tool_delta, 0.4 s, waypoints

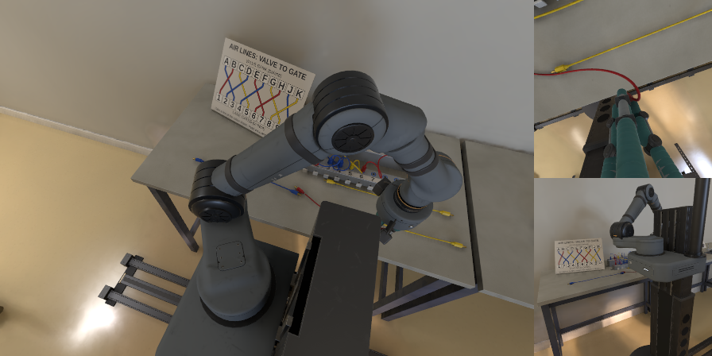R 311 677 300, 4 99 9, 100 -5 7, 17. Base. Camera 796, 0 82 57, 100 0 0

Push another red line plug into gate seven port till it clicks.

R527581502482497492483 B500500500
